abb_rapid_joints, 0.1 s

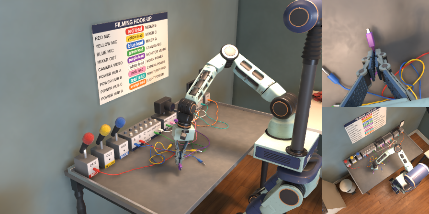R joints 5 54 63 111 -66 49 -47, 399 339 50, 8 13 -99, 66 73 15, 2. Torso joints 333. Base. Camera -370 1453 899, 57 -73 -39, -79 -61 -3
MoveAbsJ [5.4,54.4,63.0,110.5,-65.6,48.9,-47.4], vmax, fine, tool0;
g_MoveTo 2.4;
Set_torso [332.8];
Set_base [0.0,0.0,0.0];

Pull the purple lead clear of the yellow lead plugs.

MoveAbsJ [1.3,55.4,62.3,103.8,-59.3,56.5,-40.3], vmax, fine, tool0;
g_MoveTo 0.3;
Set_base [-0.1,0.0,0.0];
